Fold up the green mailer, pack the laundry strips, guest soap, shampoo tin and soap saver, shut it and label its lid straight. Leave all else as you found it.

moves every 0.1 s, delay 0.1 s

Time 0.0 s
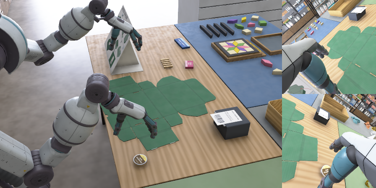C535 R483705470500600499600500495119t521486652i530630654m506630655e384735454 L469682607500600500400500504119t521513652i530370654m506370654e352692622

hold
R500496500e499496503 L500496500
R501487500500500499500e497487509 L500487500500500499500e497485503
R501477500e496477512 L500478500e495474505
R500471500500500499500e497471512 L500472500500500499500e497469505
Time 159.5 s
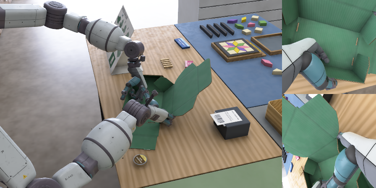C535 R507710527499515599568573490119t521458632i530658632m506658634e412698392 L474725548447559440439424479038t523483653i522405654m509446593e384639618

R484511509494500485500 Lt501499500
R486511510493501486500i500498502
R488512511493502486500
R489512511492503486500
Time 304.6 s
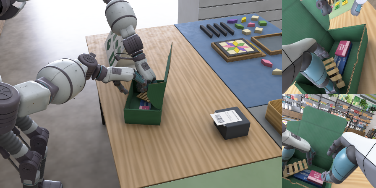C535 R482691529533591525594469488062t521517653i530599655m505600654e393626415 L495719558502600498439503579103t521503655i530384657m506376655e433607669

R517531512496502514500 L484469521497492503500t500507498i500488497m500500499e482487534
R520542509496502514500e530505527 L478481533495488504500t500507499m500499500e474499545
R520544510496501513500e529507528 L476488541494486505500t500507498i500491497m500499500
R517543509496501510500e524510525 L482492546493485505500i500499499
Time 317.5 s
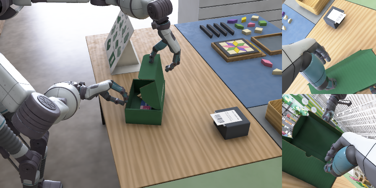C535 R468712534578562490562422491009t521543653i530573655m506573655e407654437 L512677552456590506411456513061t521483653i529402654m506401655e441623645

hold
hold
R504503500 Lt503495500
R507506499 L500503500500500500500
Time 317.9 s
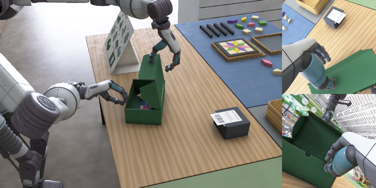C535 R468712534578562490562422491009t521543653i530573655m506573655e407654437 L512677552456590506411456513061t521483653i529402654m506401655e441623645

R505512499 L496510500501500507500t503494500
R502515500e501506505 L490517501502500512500
R501511500 L486519501
L485518503500499497500
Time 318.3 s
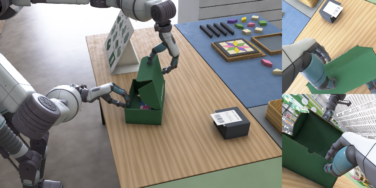C535 R470716534578562490561422491012t521543653i530576655m506576655e407656438 L508680553446584507417446513061t521483653i529402654m506401655e441624641

Rm500497499 L483515504499499488500
R499500500i499496499 L481514504498499483500e489507538
L480515503497500480500t502491500
Rm501497499 L481518503497500480500
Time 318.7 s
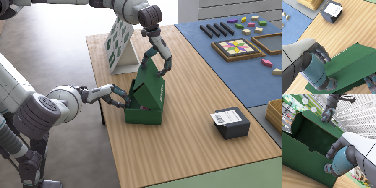C535 R470717534578562490562422491011t521543654i530575655m505574655e407656438 L501686554461592506409461513063t522485653i529402654m506401655e438628652

Ri500496499 L483521503497500480500t501490499
Ri500496498 L485520503497500480500t501491499
Ri500496498m500498498 L484519503497500480500t500493499
L484518503497500482500
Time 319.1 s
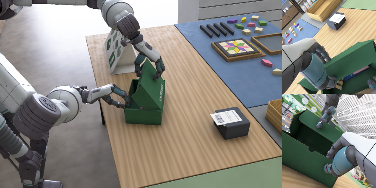C535 R470717534578562490562422491010t521543654i530574655m506573655e407656438 L495693555489599502402489514058t523480653i529402654m506401654e432633665

L489513501497500489500t499496500i501500500m500501500
Ri500496499 Lt499497500e496503505
Rt501500499 L500504500t499497500m500502500
Rm500499500 L500503500500500500500t498498500m499503500
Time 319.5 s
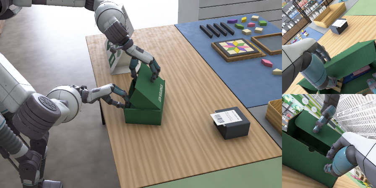C535 R470717534578562490562422491010t521542654i530573654m506573654e407656438 L492697555503600500401503514058t523480653i530401654m506400654e428638671

hold
L500501500t498498500
Rt500501500m499499500 Lm500503500
L499504501499500498500i499501500
Ri501497500 L495509502498500492500t499498500
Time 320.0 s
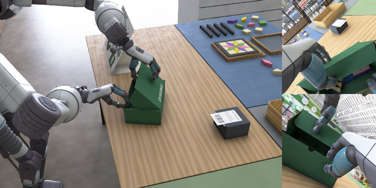C535 R470717534578562490562422491010t522542653i530573654m506573654e407656438 L492697555503600500401503514060t522481653i530401654m505401655e428638670

L491515503498500487500t499498500
L489517503498500485500
Rt500501500 L490518503497500485500e488520511
Ri499497499m501499500 L490520503497500485500e487521510
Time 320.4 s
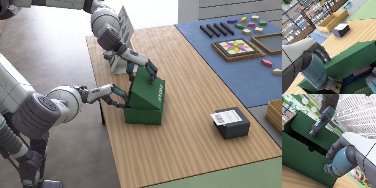C535 R470717534578562490562422491010t522542653i531573655m505573654e407656438 L489702555522598497403522514061t522483654i529402654m506401654e423646675

L490519503498500487500i501500500
L494512502t498496499m500503500
L498505501499500499500
Lt499495499
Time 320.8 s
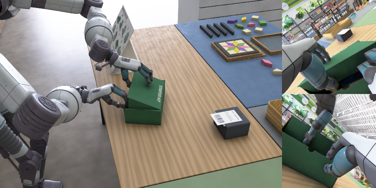C535 R470717534578562490562422491010t522543653i530573655m506573655e407656438 L487707556536593495408537514063t521484653i530401655m506400655e420651676

hold
Rt500498500i499499498m500503499 Lt499494500m500505500
R499498501t499497500i499501498m500504499 Lm500506500
R499494501t499497501m500504500 Lt500494500
R499488500t500498500i500501499 Li499501500m500506499
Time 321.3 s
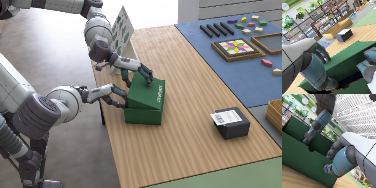C535 R470717534577562490562422491013t521541653i529574654m506575654e407656438 L487707556536593495408537513063t521484653i530401655m506400655e420651676

R495484500i500501500 L500502501500500503500t500494499m500506499
R487484501i501501501 L499501500501500510500t500494499
R482487498i501501501e488505491 L498501500502500516500i500502500m500507499
R482490487e479504482 L496500500502500518500
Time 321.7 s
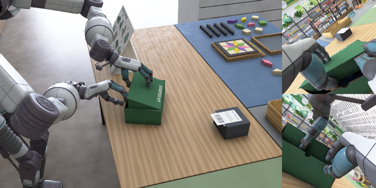C535 R467711534577562490562422491017t521539653i529576654m506577654e406654436 L487707556531595496406531514062t521483653i529401655m506400655e421650676

R483492475e476495475 L495502500502499519500m500509499
R484490468i500500501e475486472 L495502500502499520500t501494500i500501500m500506499e509485492
R485491466e473482471 L494506500503500520500t501492500i500504500m500504500e509487491
R486492465e472481471 L495510500503500520500t501485499i500509499m500507499e508492489
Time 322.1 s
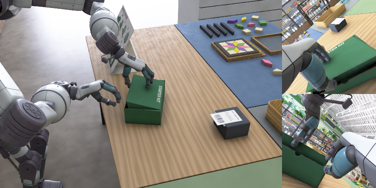C535 R459706525578562490562422491017t521539653i530576654m506577654e396653426 L485707556507600499401507514069t520487653i530400655m506395655e425644674

R488493471e475484476 L497512500502500518500t501481498i500512499m500505499e506497490
R494496484 L499510500501500510500t500504500i500499500m500501500
R498499496500501500500 L498505501i500494501
L497490501i501490501
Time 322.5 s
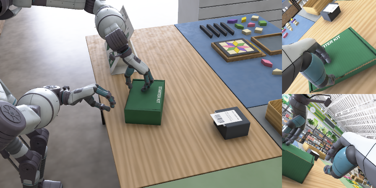C535 R454703513578562490562422491017t521539653i530576655m506577654e387646416 L483710556486599502402486514044t522471652i529409654m506403653e427642670

L499480501i501491501m500499501
L502482500i500497500
L500494499i500501500
Lm500501500
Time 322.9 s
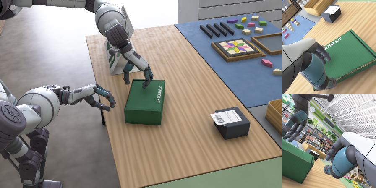C535 R454703514578562489561422491017t521539653i530576655m506577654e387646416 L482704557485599502402485514061t521482653i530399655m506401655e428639671

Li500502500
hold
hold
R500501500 L499500500
L499499500
